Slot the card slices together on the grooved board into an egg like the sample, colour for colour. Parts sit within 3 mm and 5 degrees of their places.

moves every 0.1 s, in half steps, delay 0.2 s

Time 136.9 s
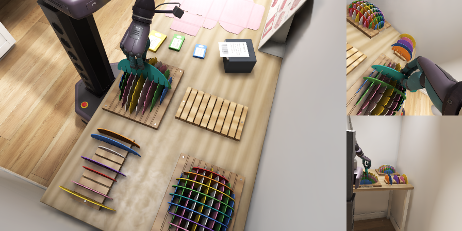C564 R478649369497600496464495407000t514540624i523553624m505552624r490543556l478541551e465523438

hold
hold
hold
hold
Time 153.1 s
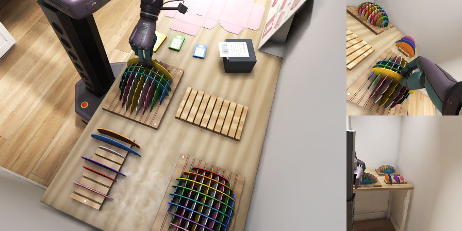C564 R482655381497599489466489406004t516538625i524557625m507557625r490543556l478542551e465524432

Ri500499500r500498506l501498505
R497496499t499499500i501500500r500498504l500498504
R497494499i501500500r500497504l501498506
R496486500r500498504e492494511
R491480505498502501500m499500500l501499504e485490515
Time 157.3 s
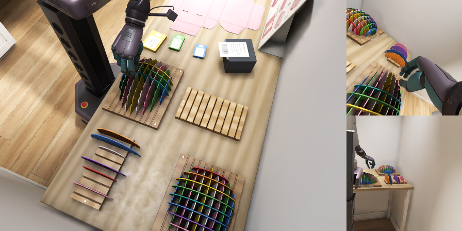C564 R470643355494599485464483408009t515535624i524559625m506559625r490541564l479539559e456521426

R453504364r500499501e519532435
R452512367r500499501
R454524370
R457540375
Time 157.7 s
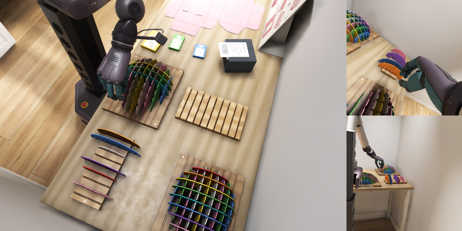C564 R463644333493599484464483408009t515535624i524559625m506559625r490540566l478539559e458525415

R462562389
R468578408
R478582439
R489574467e547572461
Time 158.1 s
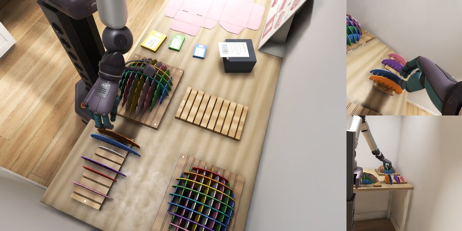C564 R457653314493599484464483408009t515535624i524559625m506559625r490540566l478539559e462536401

R495558491
R503544505
hold
R501512506
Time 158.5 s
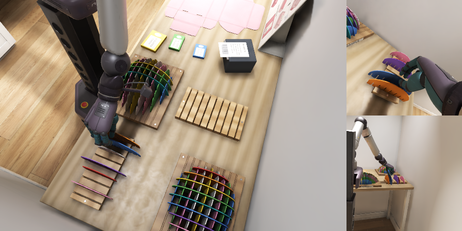C564 R455663310493598484464483408009t515535624i524559625m506559625r490540566l478539559e469546396

hold
hold
hold
hold
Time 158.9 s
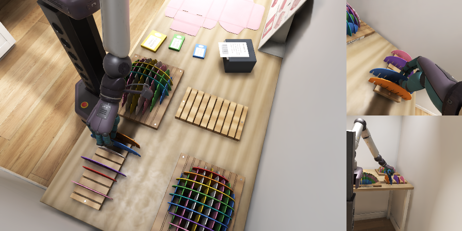C564 R456665310493598484464482408009t515535624i524559625m506559625r490540566l478539559e470547396

hold
R499500503
hold
hold
R499500503
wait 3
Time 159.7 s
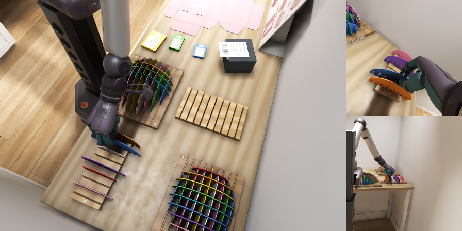C564 R456665310493598484464482408009t515535624i524559625m506559625r490540566l478539559e470547396

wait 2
Rt500504500i500497500m500495500
hold
Rt500504500i500496500m500495500
Rt500504500i499496500m500495500
Rt500504500
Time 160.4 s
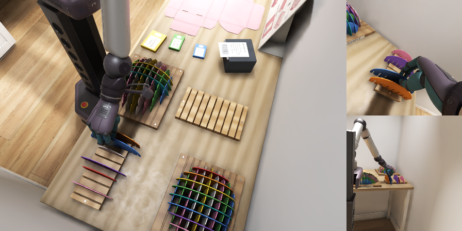C564 R456665310493598484464482408003t515538624i524557625m506555625r490540566l478539559e470547396

Rt500499500i500496501m500500499
Rt500502499i500499500m500498499
Rt501508497i499498498m499495497r500500499l501500499
Rt501515495i498496497m499492497r500500497l501500497
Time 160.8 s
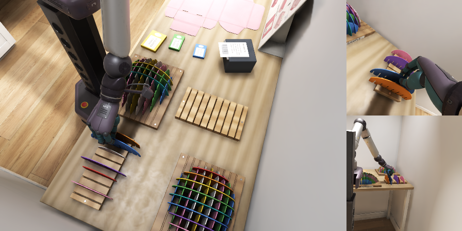C564 R456665310493598484464482408000t515538625i524554626m506553626r490540566l478539559e470547396

Rt502518494i499495497m499492496
Rt502516494r500500497
Ri499494498m500491496r500500497l500500498
Rl501500498
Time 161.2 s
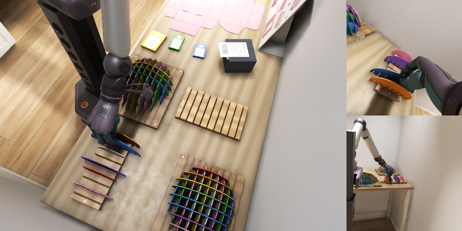C564 R456665310493598484464482408000t515541624i523553625m506553626r490540563l479539557e470547396

Rt501514495r500500497l500501498
Rm498490495r500500497l500501498
hold
R498494501r500501497l500501498
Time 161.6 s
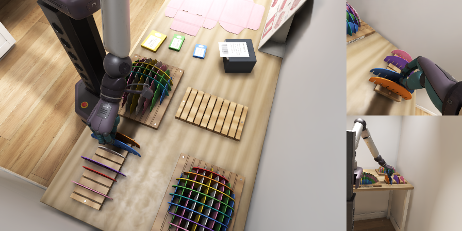C564 R456665310493598484464482408000t515541624i524553625m507553626r490540560l479540554e470547396

R498466501
R499434503
R501396506i499495498r500501499l500501498
R502376512
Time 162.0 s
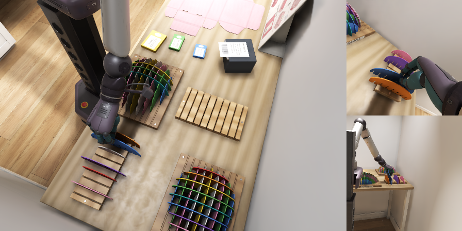C564 R456663310493598484464482408000t515541624i523553625m506552626r490541557l478541552e468544397

R505364522502500499500
R511372537t501515494r499502499
R524406569504498498500
R536446599
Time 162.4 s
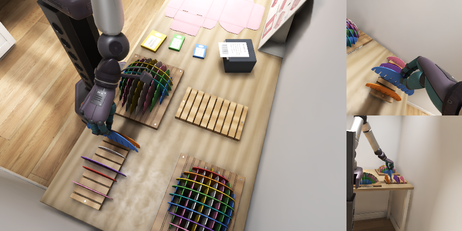C564 R457643312494598484463483409000t515541624i524553625m506552626r490542556l478542551e454528405

R544478622504498500500
R547492632
R546498634504500500500e490472569
R546502634504498498500
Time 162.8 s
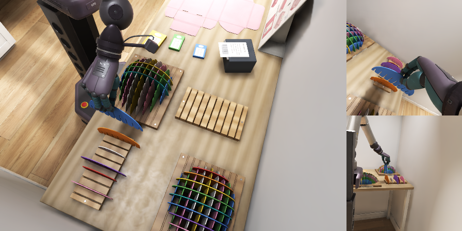C564 R463634328494599485464484408000t515541624i524554625m506552626r490543556l478542550e449520417

R548506633
R545512628
R536520608
R527526583
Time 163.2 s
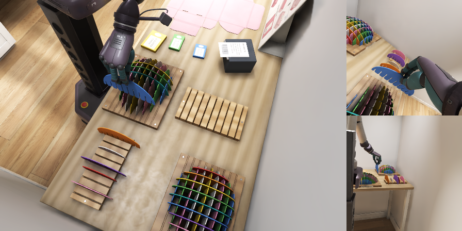C564 R471634350495599487465486407000t515541624i524554625m506552626r490543556l478542550e447517427

R516522550
R506514524
hold
R496500502502500499500
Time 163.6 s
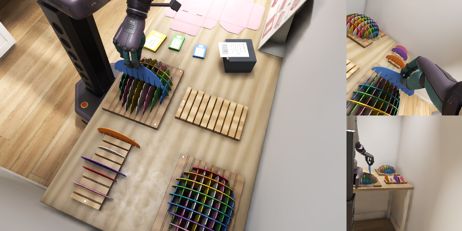C564 R475638363495599487465486407000t515541624i524554625m506552626r490543556l478542550e449517429

hold
hold
hold
hold
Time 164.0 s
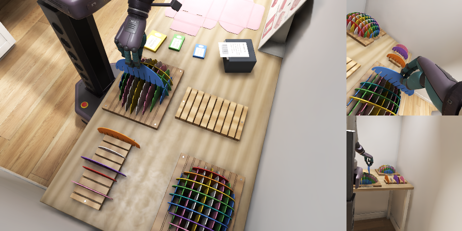C564 R475638364495599487465487407000t515541624i524554625m506552626r490543556l478542550e449517429

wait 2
R499508498503492501500
R500516496505486502500
R497524495
R498528496503492501500
R497536499
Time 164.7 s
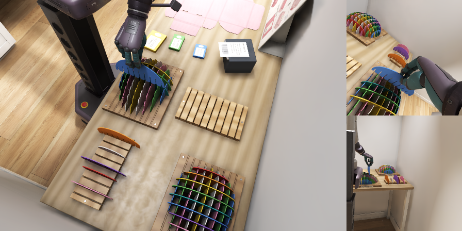C564 R476640363495599489469488406000t515541624i524554625m506552626r490543556l478542550e450517428

R497542499t500515494m500491495
R497548499
R496550500
R496552502
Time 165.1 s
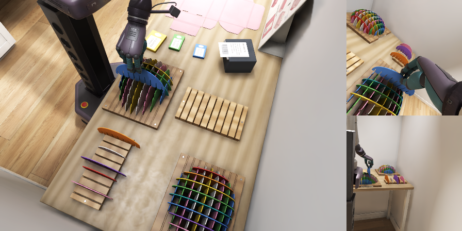C564 R476646363495599490471489405000t515541624i524554625m506552625r490543556l478542550e455520426

R496550502
R498536501
hold
hold
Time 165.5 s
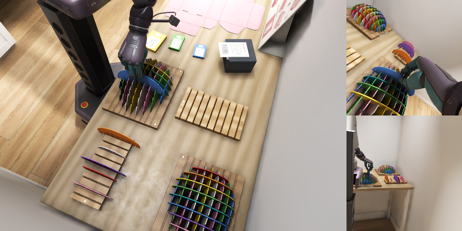C564 R475654363495599489471488405000t515541624i524553625m507552625r490543556l478542550e462525423

hold
hold
Rt500508497i499498499m499496498
Rt501500500i500499500m500499500
Rt500498500i500502500m500502500
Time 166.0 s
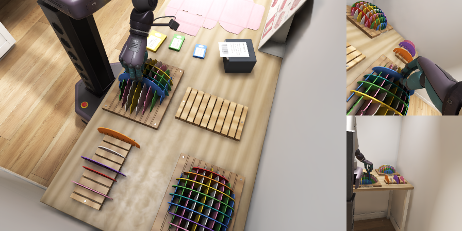C564 R475655363495599489471489405000t515539624i524554625m507553626r490543556l478542550e463526423

Rt500497500i500503500m500503500
hold
Ri500502500
Rm500503500r500498502l500499502
Rr500499504l500499503
R497496499t500499500r500498507l501498506
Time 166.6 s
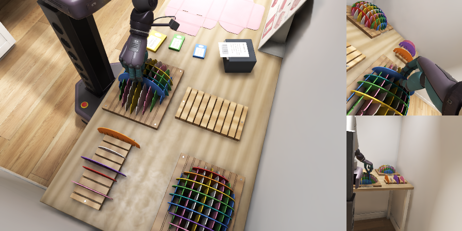C564 R476655363495599489471489405004t515537624i524557625m507556626r490543556l478542551e463526423

R497492499l501499503
R496486500498502501500r500500504l501498504
R491478505496504500500r500500502l501498503
R486472508494508501500r500500502
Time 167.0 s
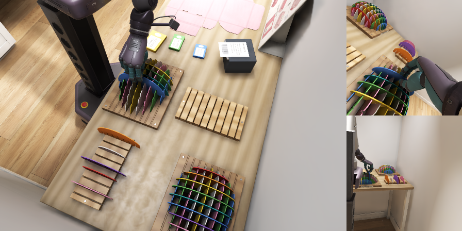C564 R475654363495599489471488405006t515536624i524557625m507558626r490541563l479540556e462525423

R479472511489514501500r500500502l500500502
R481478511489514501500r500500502
R486486508
hold
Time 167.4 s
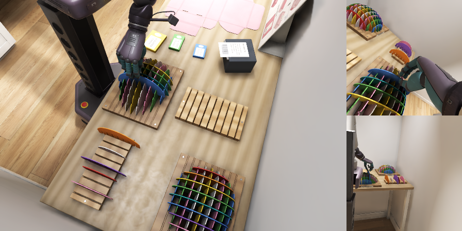C564 R473650364494599485466484408006t515536624i524557625m507558626r490541565l479539559e460523426

hold
Rt500504500i500496500m500494500
hold
Rt500504500i500496500m499494499
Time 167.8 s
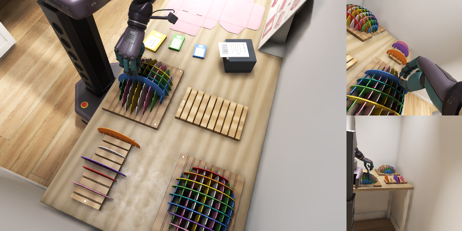C564 R472649365493598483464482409005t515537624i524557625m507557626r490541566l478539559e460523426

Rt500504500i500496500
R497500499t500501500i500499500
R497502499t500505498i499497499m500496499r500500499l500500499
R498508501t501510496i499495498m500494498r500500497l501500497
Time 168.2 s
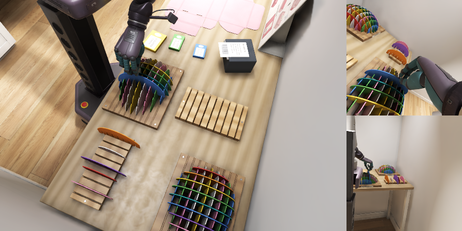C564 R472649365493598483464482408000t515541624i524552625m506551625r490541566l478539559e460523426

R498516501t501511496i499495498
R498526501t500503499i500499499m500498499r500500497l501501497e532518496
R497536499r500500497l501501498e540526494
R496540500i500499500l500501498
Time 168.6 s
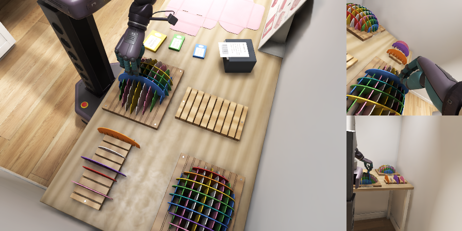C564 R472652365493598483464482408000t515542624i524551625m506549625r490541563l479539556e462524426

R496538500r500501498
R496530502
R498518501
hold
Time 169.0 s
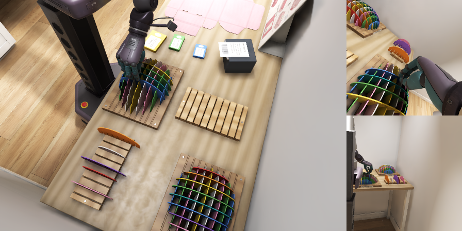C564 R472658364493598483464482409000t515542624i524552625m506549624r490541560l479540554e468529424

Rt500507498i499498499m500497499
Rt501510496i498496498m499496498r500500498l500501499
Rr500501497l500501498
R498504501r500500498
R495478496t500505498i500499499m500499499r500500501l501499501
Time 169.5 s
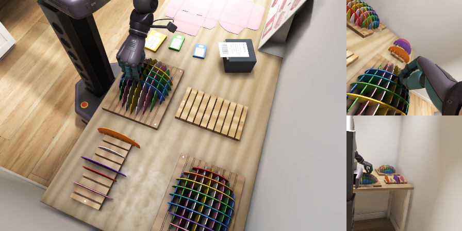C564 R472658364493598483464482409000t516543623i523551625m506549624r490542559l478541553e469529424

R491448484t500498500i500504500m501505501r500499505l500500503
R484426454t500492501i501507501m501509501r500499504l500499504
R475424425
R466444396m500506501r500500502
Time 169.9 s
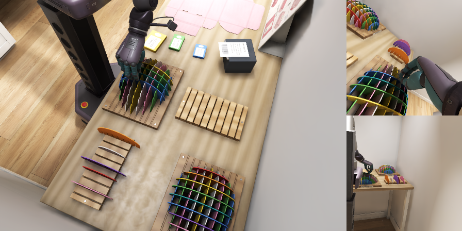C564 R472652362493598483464482408000t515541623i523555625m506553625r490541562l478540555e463525425

R462468377r500500502l500500502
R459488370m500501500r500500502
R458504368r500500502
R460520372l501500501
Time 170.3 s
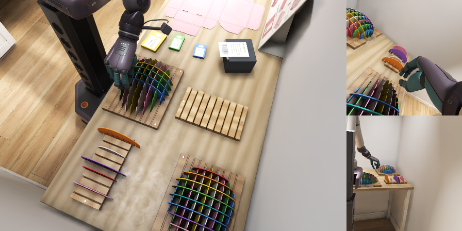C564 R466645344493598484464483408008t515535624i524558626m506559625r490541564l478540558e457523419

R462540380r500500502
R468566399r500499501e544572421
R476584422l500499501e554582427
R483586452
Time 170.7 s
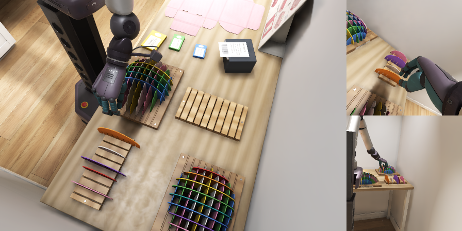C564 R460650323493598484464483408009t515535624i524558626m506559625r490541566l479540559e461531406

R491576475
R494558489
R496544493
R496526497
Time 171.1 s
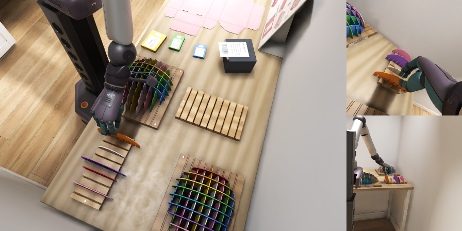C564 R459664317493598484464482408009t515535624i524558626m506559625r490540566l478539560e468543398

hold
R498504501
hold
hold
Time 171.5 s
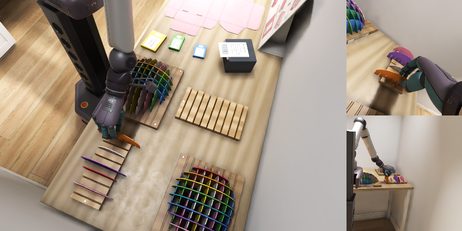C564 R458667316493598484464482408009t515535624i524558626m506559625r490540566l478539560e469545397

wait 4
Rt500504500i500494500m500495500
hold
Ri500493499m500495500
Rt500504500m500495500
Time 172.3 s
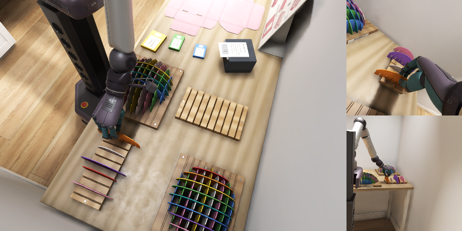C564 R458667316493598484464482408003t515538624i524555626m506555625r490540566l478539560e470545396

Rt500501499i499498499m500499499
Rt500508497i498496498m499497498r500501498l501501499
Rt501513495i498493498m499495497r500500497l501500497
Rt501515494i498492497m499494497
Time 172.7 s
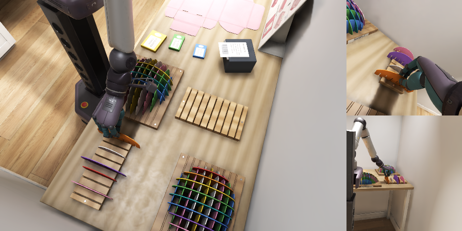C564 R458667316493598484464482408000t515538624i524552625m506553625r490540566l479539559e470545396

Rt502514495r500500497l501500497
Rr500500497l501500497
R498492501r500500497
R498464501r500500497l500500498
R499430503
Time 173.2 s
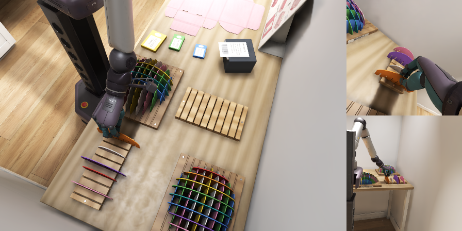C564 R458667316493598484464482408000t515540624i524552625m506552625r490540561l479539555e469545396

R502396512r500501497l500501498
R508378527502500499500
R518380554
R527392579t501514495r499501499l500501499
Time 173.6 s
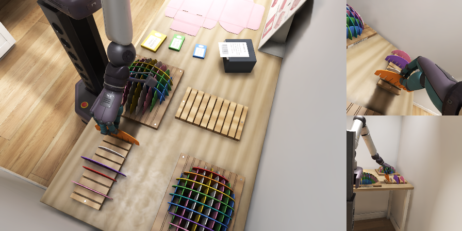C564 R459656317493598483464482409000t515540624i524552625m506552625r491540558l479540553e463535403

R539416604504498500500
R543438620
R546460630504496500500r500501499l500501499
R549476635
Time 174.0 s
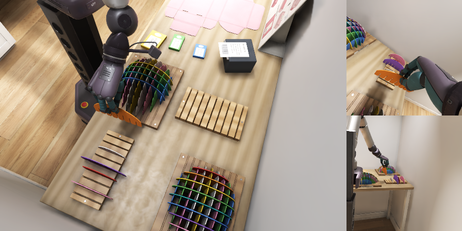C564 R464639330494599484464483408000t515540624i524552625m506553625r490541557l479541552e452522416

R550488637504498498500
R550494637504498498500r500501499
R550500637504498498500
R550504637
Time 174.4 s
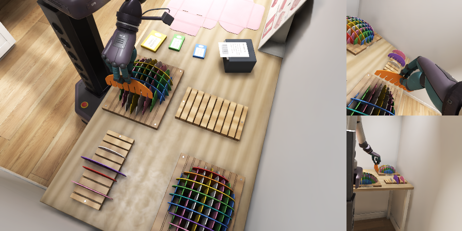C564 R472635352495599486465485407000t515540624i524552625m506553625r490542556l478542551e447516427

R549512635504498500500
R546520630e519502535
R537534605
R525544575
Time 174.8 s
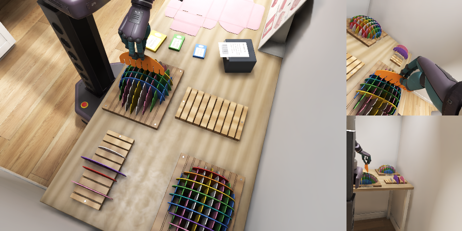C564 R480635374495599487466486407000t515540624i524552625m506553625r490543556l478542551e447515433

R513538541
R505522518
hold
hold
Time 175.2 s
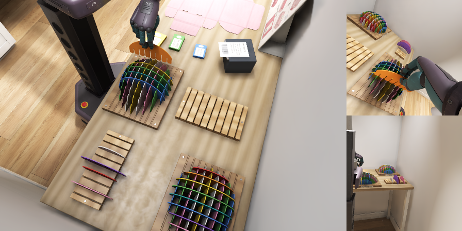C564 R485642386495599488467487407000t515540624i524552625m506553625r490543556l478542551e453518435

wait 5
R496498497
hold
hold
hold
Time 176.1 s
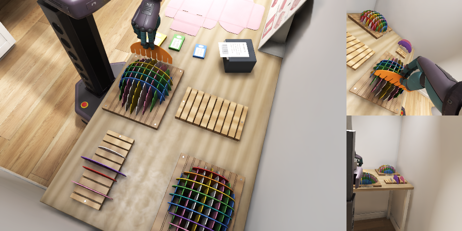C564 R485642387495599488467487407000t515540624i524552625m506553625r490543556l478542551e453518435

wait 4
R497506499498506496500
R496514497498512496500
R496524497498512496500
R496530497
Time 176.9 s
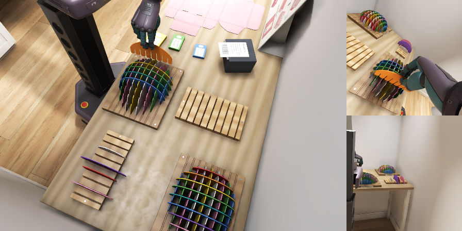C564 R485643386496599488465487407000t515540624i524552625m506553625r490543556l478542551e454518435

R496540500
R497550499
R497558499
R496560500
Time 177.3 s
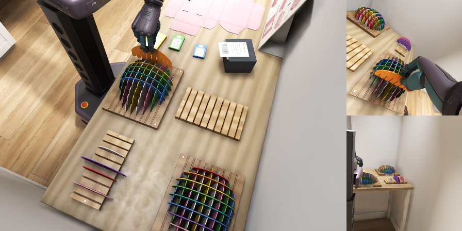C564 R485648386496599488461487409000t515540624i524552625m506552625r490543556l478542551e461521434

R496546500
hold
hold
hold
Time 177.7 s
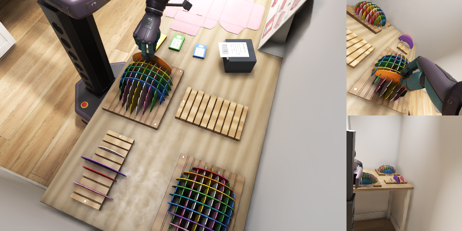C564 R485656386496599487461487409000t515540624i524552625m506552624r490543556l478542551e468526432

hold
Rt501510496i498494497m500496498
R497498499t500504499i499498499m500499499
R497496499t500499500i500501500m500501500
R497490499t500497500i500502500m500502500
R496480502498500501500i500502500m500502500
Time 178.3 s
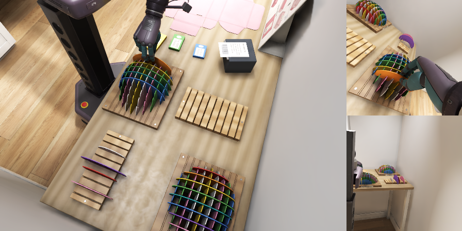C564 R485657386496599488461487409000t515539624i524553625m506554625r490543556l478542551e468526432

R497472504496498502500
R498468505495496503500i500503500m500501500r500500501l500500501
R499472507494496506500t500501500m500501500r500499502l500498502
R500480504r500500503l500498504
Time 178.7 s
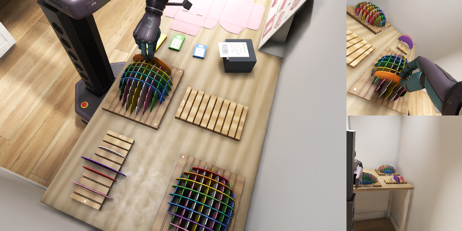C564 R484653387495599486462485409003t515537624i524555625m506556625r490543556l478542551e465524433

Rt500500501m500501500r500499503l500500503
Rt500499501m500501501r500497504l501499503
Rt500503501i500496501m501497501r500498507l501499506
Rt500505500i500496500
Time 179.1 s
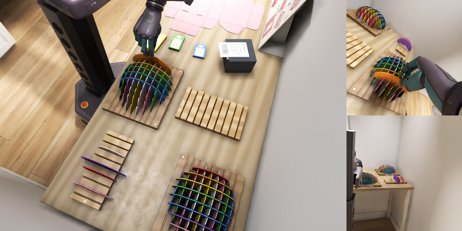C564 R485651387494599484463483409005t515537624i524557625m506557625r490541560l478541555e464524434

Rt500506500i500494500m500495500
Rt501504499i500496499m500498499l500500501
Rt501507497i499495498m499496498r500501499l500500498
Rt501511496i498493498m499494497r500500497
